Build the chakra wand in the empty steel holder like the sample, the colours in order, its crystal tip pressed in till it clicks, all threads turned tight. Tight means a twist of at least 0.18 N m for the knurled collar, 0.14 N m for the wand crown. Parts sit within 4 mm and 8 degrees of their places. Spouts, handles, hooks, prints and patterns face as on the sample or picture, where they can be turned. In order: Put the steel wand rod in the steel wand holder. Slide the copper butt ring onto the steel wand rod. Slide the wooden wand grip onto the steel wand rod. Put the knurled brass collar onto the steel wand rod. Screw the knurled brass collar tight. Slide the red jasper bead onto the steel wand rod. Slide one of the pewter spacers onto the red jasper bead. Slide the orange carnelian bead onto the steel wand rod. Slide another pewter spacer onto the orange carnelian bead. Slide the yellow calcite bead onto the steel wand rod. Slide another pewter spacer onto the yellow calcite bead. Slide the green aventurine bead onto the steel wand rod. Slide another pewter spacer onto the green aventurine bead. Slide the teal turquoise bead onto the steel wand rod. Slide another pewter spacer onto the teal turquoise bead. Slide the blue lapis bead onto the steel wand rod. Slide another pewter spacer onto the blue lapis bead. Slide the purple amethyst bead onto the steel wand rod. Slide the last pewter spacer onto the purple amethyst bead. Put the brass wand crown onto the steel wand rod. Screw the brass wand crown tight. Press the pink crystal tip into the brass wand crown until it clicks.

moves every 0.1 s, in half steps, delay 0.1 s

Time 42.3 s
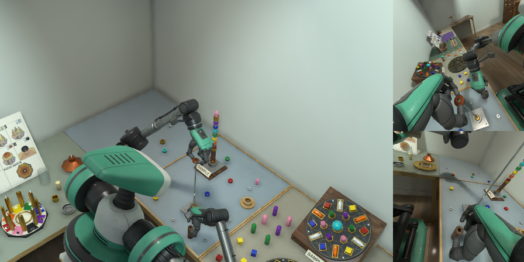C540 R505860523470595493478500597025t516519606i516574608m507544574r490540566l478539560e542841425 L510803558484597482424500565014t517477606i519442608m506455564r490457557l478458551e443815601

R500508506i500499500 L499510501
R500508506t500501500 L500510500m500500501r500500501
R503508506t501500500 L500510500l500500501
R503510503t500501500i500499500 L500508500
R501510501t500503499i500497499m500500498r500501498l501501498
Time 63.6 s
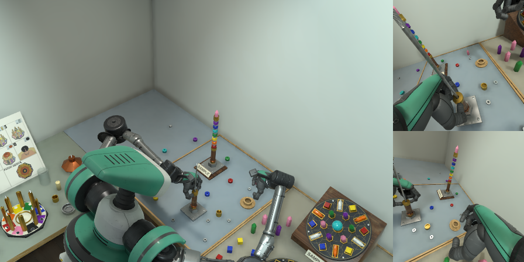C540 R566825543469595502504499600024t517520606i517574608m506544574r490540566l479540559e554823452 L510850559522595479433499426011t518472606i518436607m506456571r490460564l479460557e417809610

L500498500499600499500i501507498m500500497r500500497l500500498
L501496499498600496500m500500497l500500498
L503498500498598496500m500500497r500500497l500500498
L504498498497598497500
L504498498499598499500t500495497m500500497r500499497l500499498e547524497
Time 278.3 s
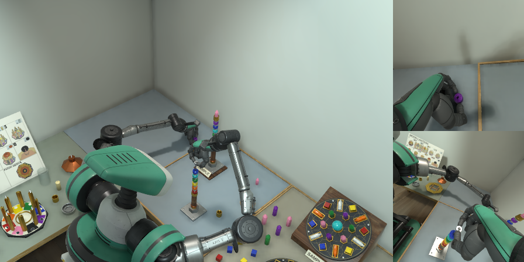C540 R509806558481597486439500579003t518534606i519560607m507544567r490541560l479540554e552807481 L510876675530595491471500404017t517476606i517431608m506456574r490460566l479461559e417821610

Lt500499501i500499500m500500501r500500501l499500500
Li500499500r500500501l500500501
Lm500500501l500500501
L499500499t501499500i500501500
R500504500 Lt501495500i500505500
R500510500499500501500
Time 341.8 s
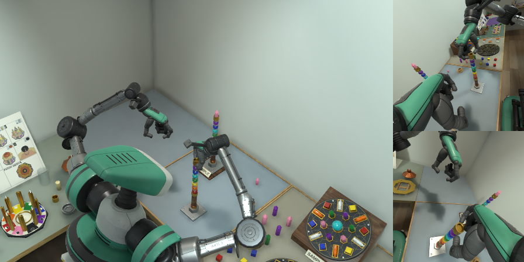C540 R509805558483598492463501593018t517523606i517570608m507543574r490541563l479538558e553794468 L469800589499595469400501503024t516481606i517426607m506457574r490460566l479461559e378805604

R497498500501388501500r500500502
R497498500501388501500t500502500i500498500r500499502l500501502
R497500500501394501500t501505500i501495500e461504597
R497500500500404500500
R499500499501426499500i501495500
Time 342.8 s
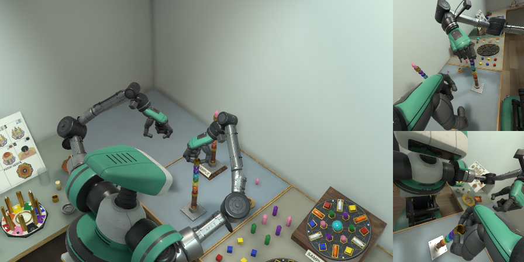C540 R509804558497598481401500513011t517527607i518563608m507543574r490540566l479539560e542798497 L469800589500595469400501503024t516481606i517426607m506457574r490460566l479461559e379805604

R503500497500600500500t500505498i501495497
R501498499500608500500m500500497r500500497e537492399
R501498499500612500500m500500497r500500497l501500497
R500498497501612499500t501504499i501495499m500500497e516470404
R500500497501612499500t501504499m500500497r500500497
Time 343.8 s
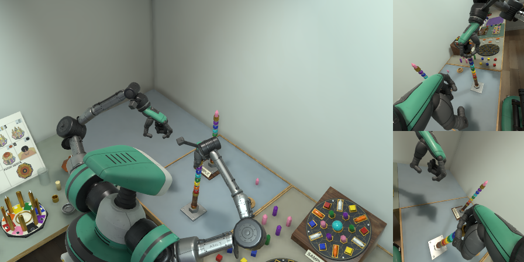C540 R509804558481598502511500599000t518539604i519552605m507543565r490541558l479540552e551787461 L469800589500595469400501503024t516481606i517426607m506457574r490460566l479461559e378805604

Rr500501499l500501499
Rt500503499i500496499r500501499
R500500500t501504499i501496499m500501499l500501499
R500500500r499501499l500501499
Ri501496499
Rt500505498
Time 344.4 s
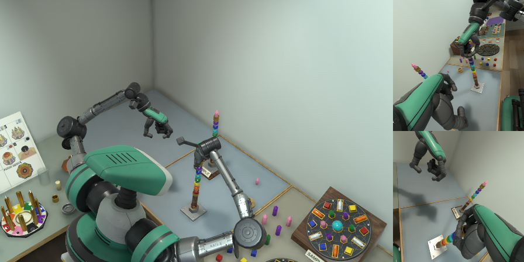C540 R509804558481598502512500599000t518540605i520550606m507545563r490542556l478542551e551787461 L469800589500595469400501503024t516481606i517426607m506457574r490460566l479461559e378805604

Ri500496498r500501500
Rt500503499i500498499m500500501r500500501l500500501
Rt500494501i499508501m500499505r500498503l501498503
Rt499485501i498516501m499499510r500498506l501497505
Rt498484502i497520501r500498508l501498507
Rt499488502i497519501m500500506r500499507
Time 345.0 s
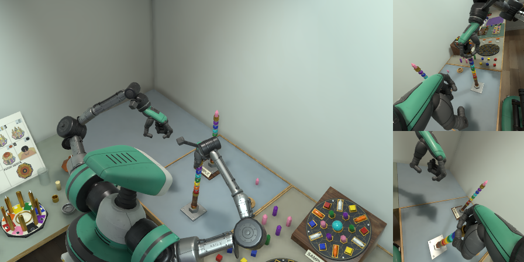C540 R509804558481598502511500599006t517531606i519561607m506544570r490541560l478539555e551787461 L469800589500595469400501503024t516481606i517426607m506457574r490460566l479461559e378805604

Rt500493501i498511500
Rt500497499i499503500m500500502l500500502
Ri500498500m500500502
Rm500500502
Rm500500502 L500500500
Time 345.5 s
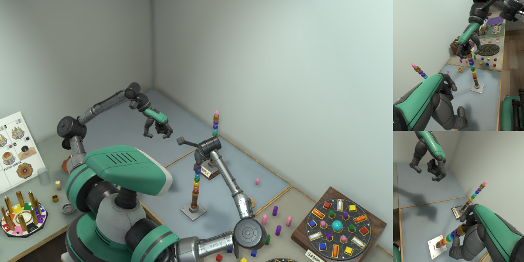C540 R509804558481598502512500599022t517522606i516573608m506544574r490540566l478539560e551787461 L469800589500595469400501503024t516481606i517426607m506457574r490460566l479461559e378805604

R500496500
R500488500
R500480500
R499474499m500500499
R499474499
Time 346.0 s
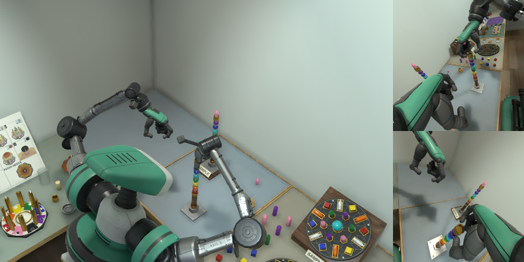C540 R509802558481598502512500599021t516521606i517572608m506544575r490540566l478539560e550786462 L469800589499595469400501503024t516481606i517426607m506457574r490460566l479461559e378805604

R499478499
R500488500
R500494500
R500500500500492500500
R500502500500478500500
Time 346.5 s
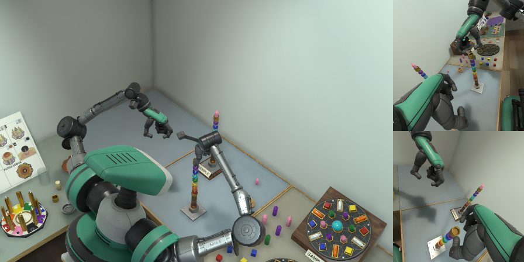C540 R509798558481598502512500599021t516522606i517572608m506544575r490540566l478539560e550785462 L469800589499595469400501503024t516481606i517426607m506457574r490460566l479461559e378805604

R500504500500458500500
R500506500501436501500e509530528
R500510503501420501500t500501500i500499500
R500510503500410500500t500500501
R499510501500404500500t500501500i500498499e492530574
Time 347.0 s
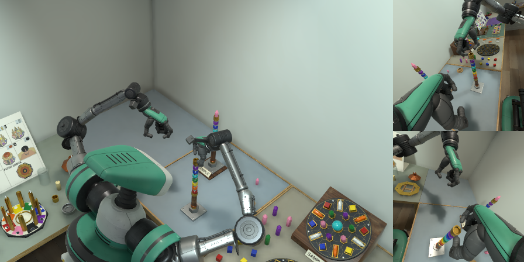C540 R509800558483598492461500592021t516522606i517572608m506544575r490540566l478539560e552793472 L469800589499595469400501503024t516481606i517426607m506457574r490460566l479461559e378805604

R499510501501404501500i500499500e484522577
R500510500501404501500e474514584
R499512499500404500500e464508588
R497510500501406499500e457502581
R497510500501412499500e454488570
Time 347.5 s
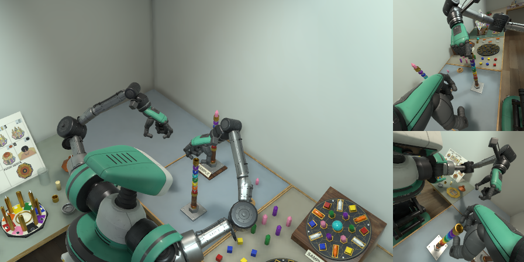C540 R510803558494598482405500530019t516523606i517571608m506544575r490540566l478539560e544797493 L469800589499595469400501503024t516481606i517426607m506457574r490460566l479461559e378805604

R497508500500428500500e458460540
R499506499499450499500e465438513 Le501500499
R501500499501472499500e476446499
hold
R501502499500498500500
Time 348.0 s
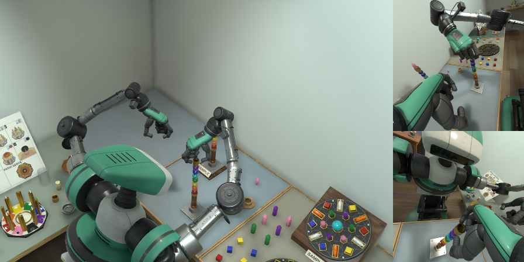C540 R510804557504598482402500482019t516523606i517571608m506544575r490540566l478539560e537787498 L469800589500595469400501503024t516481606i517426607m506457574r490460566l479461559e378805604

hold
hold
R499498501t501504500i501495500
hold
Rt501504500i501495500
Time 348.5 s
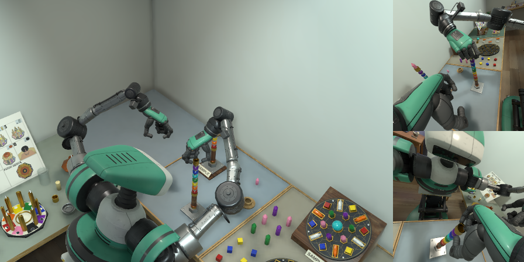C540 R510804558504598482402500482017t517524606i517568608m506544575r490540566l478539560e537787498 L469800589499595469400501503024t516481606i517426607m506457574r490460566l479461559e378805604

Rt500503500i500495500
R500500500i500495500
Rt500502500i500495500
R500500500500510500500t500499500i500499500e504492487
R500500500500526500500t500501499i500498498m500500499r500500499l501500499
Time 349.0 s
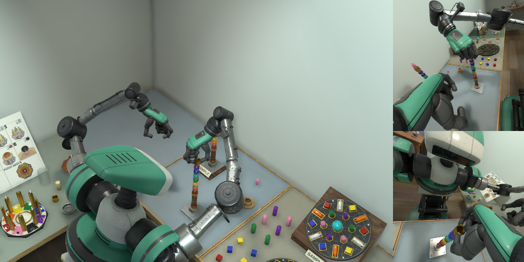C540 R510804558504598482402500482011t517528606i518563608m506543574r490540566l478539560e537787498 L469800589499595469400501503024t516481606i517426607m506457574r490460566l479461559e378805604

R501498499500552500500t501504498i501496497m500500497r500500497l501500497
R501500499500578500500t501505498i501495497
R503500497500600500500m500500497r500500497
R503498497500612500500t500504499i501495498m500500497r500500497l501501497
R501498499500618500500t500505499i501494499m500500497
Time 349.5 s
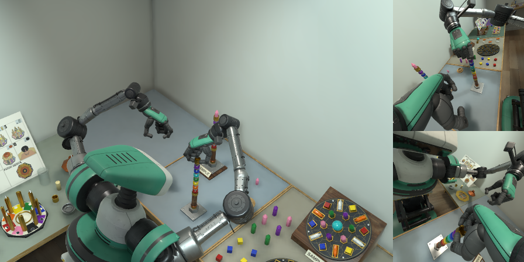C540 R510805558492598482410501544005t518531605i518560606m506543571r490540563l479539557e547785478 L469800589500595469400501503024t516481606i517426607m506457574r490460566l479461559e378805604

R501498499500618500500t500504499m500500497r500500497
R500498497501618499500t500504499i500495499m500500497r500501497l500500498e493458395
R500498497501612499500t500504499i500496499m500500497l500500498
R500498497503570500500t500504500i500496500m500500497r500501497l500500498
R501500499501526501500i500496500m500500497l500501498
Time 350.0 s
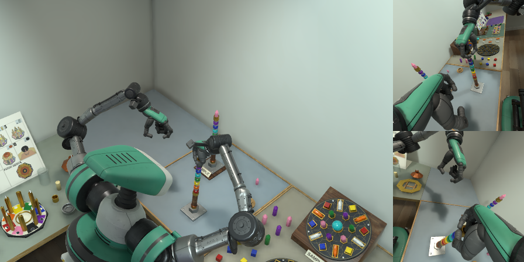C540 R509804558482598497489501599000t518537604i519553605m506543566r490540558l479540553e546777456 L469800589500595469400501503024t516481606i517426607m506457574r490460566l479461559e378805604

Rt500503500i500496500m500501498r500501498
R504500501500500500500t500504499i500496499r500501499l500501499
Rm500501499r500502499l500501499
R499500499t501505499i501496499m500501499
hold
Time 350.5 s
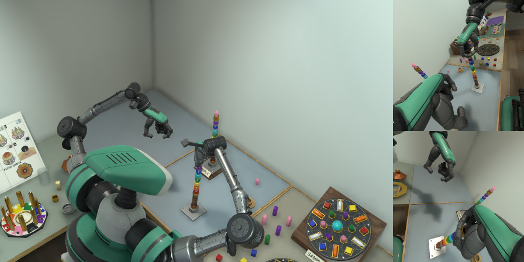C540 R509804558481598499493500600000t518539604i520551606m507544563r490542556l478541551e545776456 L469800589500595469400501503024t516481606i517426607m506457574r490460566l479461559e379805604

Rr499501500
Rt500506498i500495498
hold
hold
R503500500t500502499i500499499m500500502r500499501l500499501
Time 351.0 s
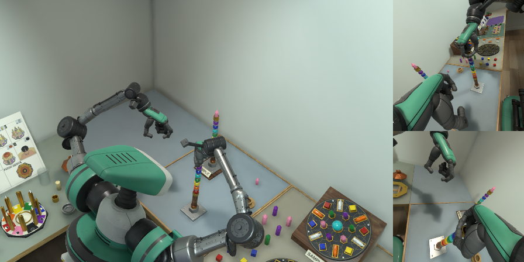C540 R509804558481598499493500600000t518540606i519550607m507545562r490543556l478542551e545776456 L469800589500595469400501503024t516481606i517426607m506457574r490460566l479461559e379805604

Rt500492501i499511501m500497504r500498503l501498505
Rt499483501i498516501m500499509r501496507l501497506
Ri498520501m500499509r500498508l501499507
Ri498518500
Rt500495500i499510500m500500504r500501503
R499498499i499502500r500500502l500500501
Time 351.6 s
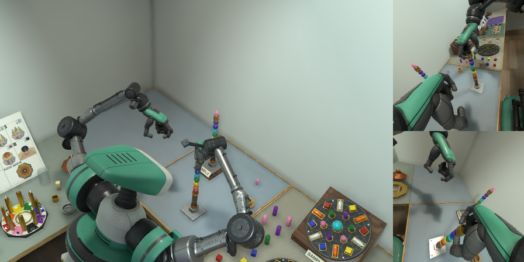C540 R509804558481598499493500600020t517523607i517573608m507543573r490540565l479539559e546777456 L469800589499595469400501503024t516481606i517426607m506457574r490460566l479461559e379805604

Ri500498500r500500501
hold
hold
R500492500
R500484500
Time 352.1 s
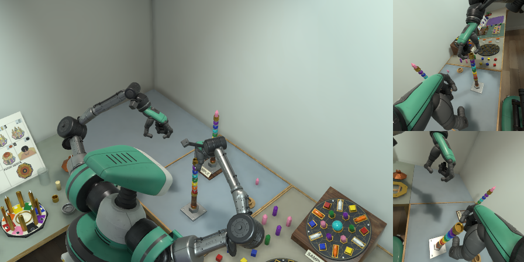C540 R509804558481598499493500600022t517521607i517573608m507543574r490540566l478539559e545776456 L469800589499595469400501503024t516481606i517426607m506457574r490460566l479461559e379805604

R500478500
R499474499
R499476499
R500482500
R499490501
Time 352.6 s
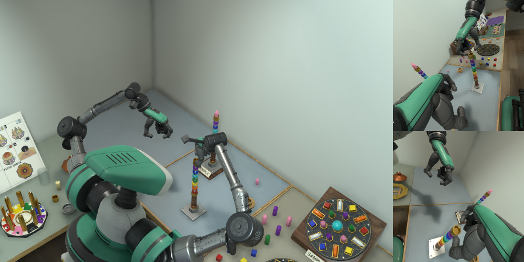C540 R509799558481598499493500600022t517521607i517573608m507543574r490540566l478539559e545775457 L469800589499595469400501503024t516481606i517426607m506457574r490460566l479461559e379805604

hold
R500502500500490500500
R500506500500474500500t500501500i500499500
R500512500500452500500e514526528
R500518503501432501500i500499500e516534544
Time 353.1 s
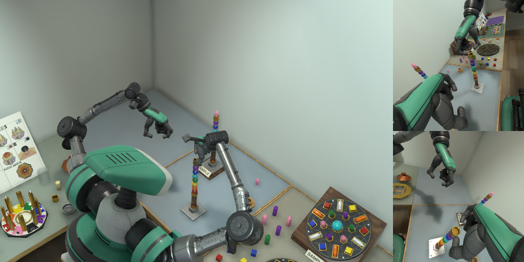C540 R509799558482598496481500598021t517522607i517572608m507543574r490540566l478539559e546778460 L469800589500595469400501503024t516481606i517426607m506457574r490460566l479461559e379805604

R499522504501420501500t500502499i500498499m500500499e513536561
R499524504499418501500t500501500i500499500m499500500e508536569
R499518501500432500500e501526562
R497512500501452501500
R499506499500474500500
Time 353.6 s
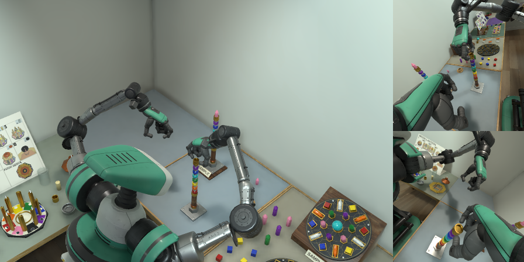C540 R509804558487598486426500567019t517523607i517571608m506543574r490540566l478539559e548786475 L469800589499595469400501503024t516481606i517426607m506457574r490460566l479461559e379805604

R500502500500490500500m501500500
hold
hold
hold
Rt500501500i500498500
Rt500505500i500495500
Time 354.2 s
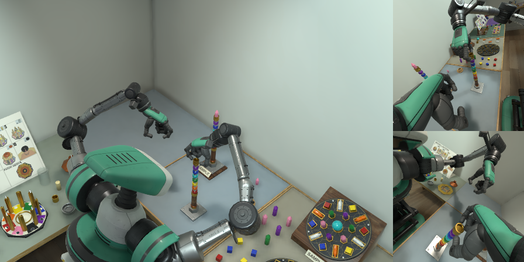C540 R509805559488598485421500561019t517523607i517571608m507543574r490540566l478539559e548786476 L469800589499595469400501503024t516481606i517426607m506457574r490460566l479461559e379805604

R500498497
Ri500495500
Ri500495500
Rt500501500i500495500
Rt500499499i500499499
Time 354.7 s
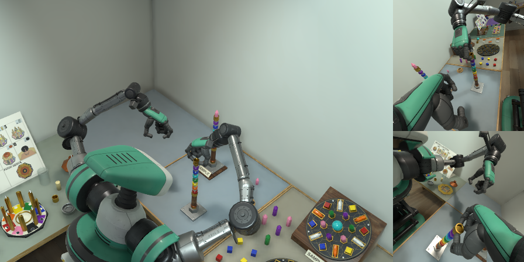C540 R509804558488598485421500561011t517528607i518564608m507543574r490540566l478539559e548786476 L469800589499595469400501503024t516481606i517426607m506457574r490460566l479461559e379805604

Rt500506496i501493496m500500498r500500498l501500499
Rt501513494i502488493m500500497r500500497l501500497
Rt502516493i503485492m500500497
Rm500500497r500500497
Rt502517493i503483491m500500497r500500497l501500498
Rm500500497l501500498
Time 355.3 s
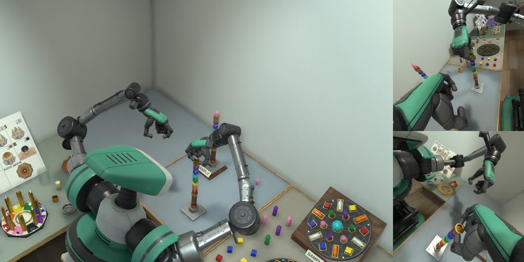C540 R509804558488598485421500561009t518529606i518563608m507543570r490540562l479539556e548786476 L469800589499595469400501503024t516481606i517426607m506457574r490460566l479461559e379805604

Rt501517492m500500497r500500497l500500498
Ri496483489m500500497l500500498
R499502499
Rt505516492i495483489m500500497r500501498l500501498
R500504500
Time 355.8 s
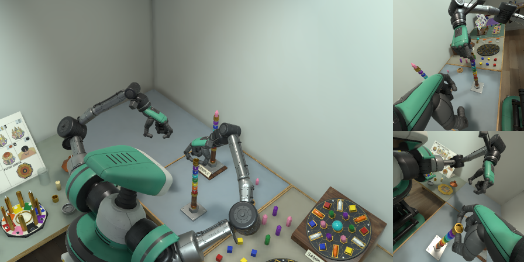C540 R509804558488598485421500561008t515530607i522563608m507543566r490540559l479539553e548786476 L469800589500595469400501503024t516481606i517426607m506457574r490460566l479461559e379805604

hold
R500504500500510500500t505516491m500501499r500501499l500501499
R500504500500524500500
R501504499499532499500
R503504497499534499500m500501499r499501499l500501499
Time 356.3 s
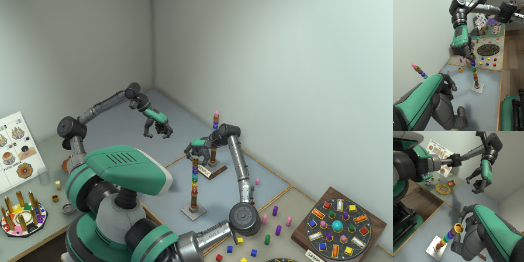C540 R509804558486598487428500569009t518530607i522563608m507544563r490541557l478541552e548786472 L469800589499595469400501503024t516481606i517426607m506457574r490460566l479461559e379805604

R501504499500534500500e501486465
R501504499500536500500
R500504497500536500500t503517491r500501499
R500504497499534499500
R501504499499534499500
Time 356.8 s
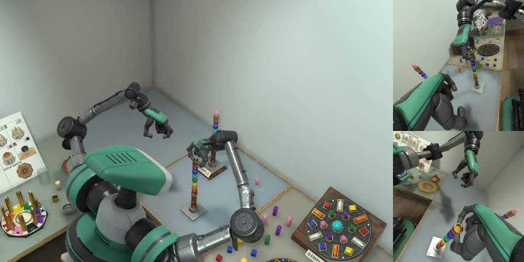C540 R509804558483598491452499588009t519530607i522563608m507545563r490542556l478542551e548782464 L469800589500595469400501503024t516481606i517426607m506457574r490460566l479461559e379805604

R501504499500534500500
R501504499500536500500e493482470
R501504499499536499500
R500504497499534499500
R500506497500534500500
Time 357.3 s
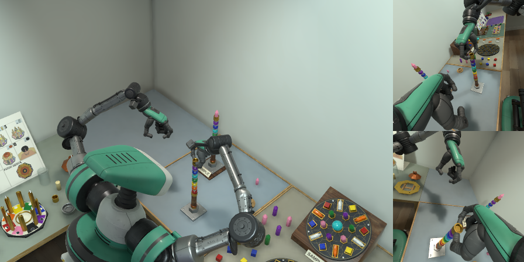C540 R509804558481598497481500598010t519529607i522563608m507545563r490543556l478542551e547778458 L469800589500595469400501503024t516481606i517426607m506457574r490460566l479461559e378805604

R501506499500534500500
R501506499497534500500
R500506497497534500500e493490493
R499506499499536499500e497496497
R500506500499536499500t503517491r500501500e500500500
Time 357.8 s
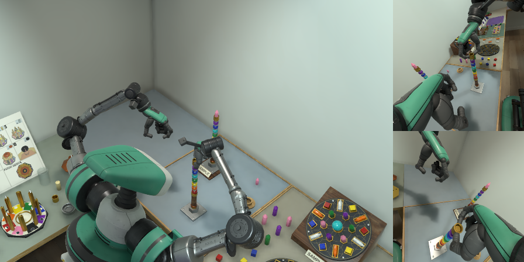C540 R509804558481598501508500600010t519529607i522563608m507545563r490543556l478542551e545775455 L469800589499595469400501503024t516481606i517426607m506457574r490460566l479461559e378805604

R501506499499534499500e499498504
R499506499499534499500e500500506
R499504499499534501500e500500511
R499504499499534501500e500500514
R499504499499534499500
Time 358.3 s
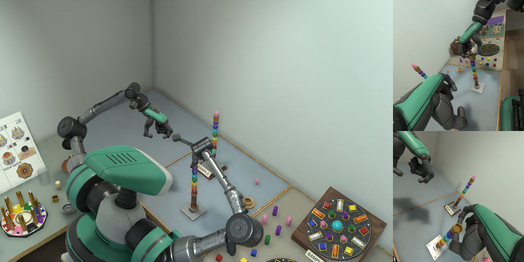C540 R509804558482598508540500592010t521529607i522563608m507545563r490543556l478542551e545775456 L469800589500595469400501503024t516481606i517426607m506457574r490460566l479461559e379805604

R499504499499524499500
hold
hold
hold
hold
R500500500500500500500
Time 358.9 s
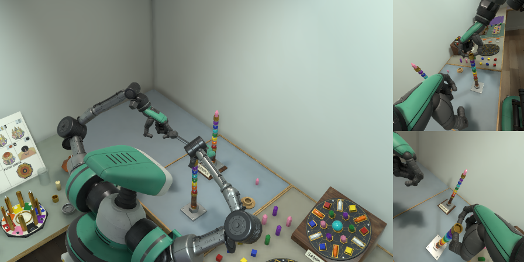C540 R509804558484598510552500585010t521529607i522563608m507545563r490543556l478542551e544774457 L469800589499595469400501503024t516481606i517426607m506457574r490460566l479461559e379805604

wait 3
Rt502517492i500482490
Rt501508497i499491496
Rt499500500i501500500
Rt499499500i503501501
Rt499498500i502502500
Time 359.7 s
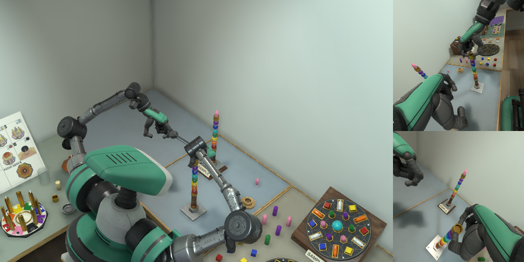C540 R509804558484598510552500585011t522528608i520563608m507545563r490543556l478542551e544774457 L469800589500595469400501503024t516481606i517426607m506457574r490460566l479461559e379805604

Rt499497499i501503500
Rt499496500i501504500
Rt497496499i498506500m500499505r500499502l500499501
Ri497505500m500498507r500498506l501498505
Rt497499500i497503500m500499508r500498504l500498504
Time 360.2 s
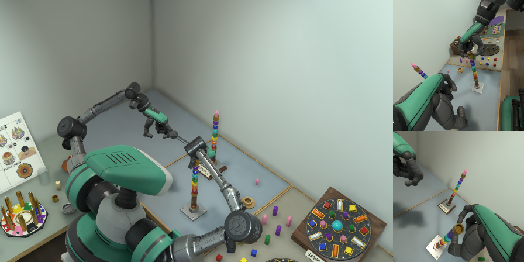C540 R509804558484598510552500585018t520523607i521569608m507544565r490543557l478541551e544774457 L469800589499595469400501503024t516481606i517426607m506457574r490460566l479461559e379805604

Rt498500500i497501500m500500506r500498507l501498506
R500500500500490500500m500500505
R500502500500474500500r500499505l501499504
R500504500499450501500r500500502
R501502501499424501500l500500501
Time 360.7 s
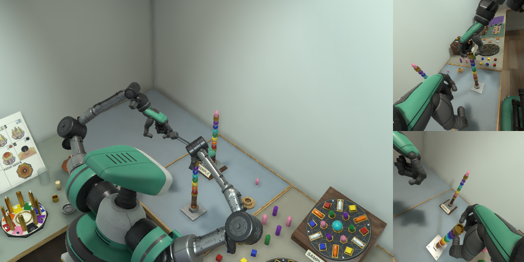C540 R509804558483598508541500591019t517523607i517571608m507543574r490540565l479539559e546778457 L469800589500595469400501503024t516481606i517426607m506457574r490460566l479461559e379805604

R501500504501408501500e527552518
R501500504501402501500
R500500503503416500500
R500500503503438500500
R500498500500464500500
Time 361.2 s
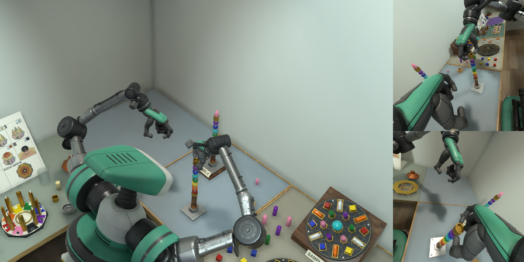C540 R509805558482598494467500594019t517523607i517571608m507543574r490540566l479539559e551789465 L469800589499595469400501503024t516481606i517426607m506457574r490460566l479461559e379805604

R499498499500484500500
hold
hold
Rt500501500i500499500
Rt500505500i500495500
R500500497
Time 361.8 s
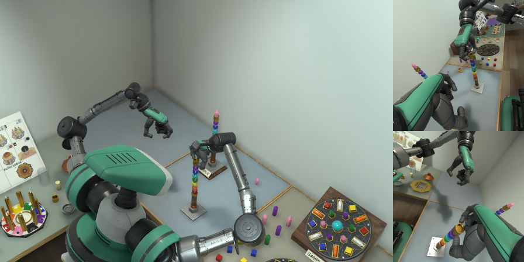C540 R509805558483598492457500590018t517523607i517570608m507543574r490540566l479539559e551790467 L469800589499595469400501503024t516481606i517426607m506457574r490460566l479461559e379805604

Ri500495500
Ri501495500
Rt501501500i501495500
Rt500502500i500500499
Rt500504498i501495497m500500499r500500499
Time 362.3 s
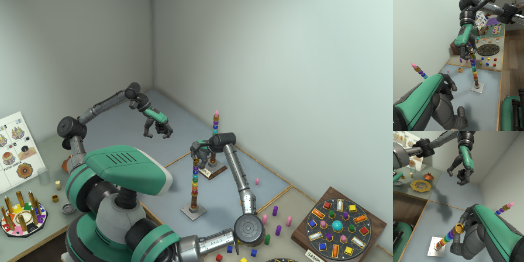C540 R509805558483598492457500590011t518528607i518563608m507543574r490540566l479539559e551790467 L469800589499595469400501503024t516481606i517426607m506457574r490460566l479461559e379805604

Rt501511495i502489494m500500497r500500497l501501498
Rt501515492i503483491
R499500499500502500500m500500497r500500497l501501497
R499500499500514500500t502517492i504482491m500500497r500500497
R500500497500526500500m500500497l500500498e497484475
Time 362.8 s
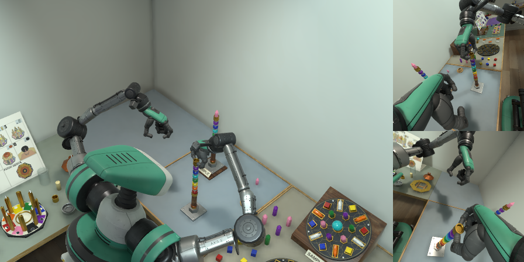C540 R509805558483598492458500591009t517529606i518563608m507543571r490540562l479540557e551790466 L469800589499595469400501503024t516481606i517426607m506457574r490460566l479461559e379805604

R501500499500532500500m500500497r500500497l500500498
R500500497500534500500m500500497l500500498
R500502500499534499500m500500497r500501497l500501498
R500502500499534499500
R499502499500534500500m500500497r500501498l500501498
